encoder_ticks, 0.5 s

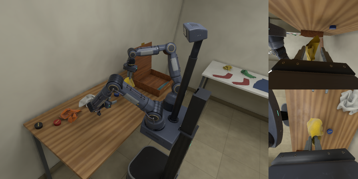R joints -23 33 18 81 -25 81 -55, 443 -3 314, 0 0 -100, 98 20 0, 9. L joints 23 45 -8 93 50 83 -146, 455 192 166, 1 -96 -28, 100 1 0, 55. Torso joints 593. Base. Camera -261 1013 1006, 44 -71 -55, -80 -59 11
1781,2424,2253,2975,1759,2970,1428,9,2311,2558,1958,3111,2622,2988,383,55,593,0,0,2048

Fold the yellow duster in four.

1798,2425,2293,2949,1746,3008,1256,5,2326,2590,1985,3104,2653,3013,372,55,592,0,0,2048
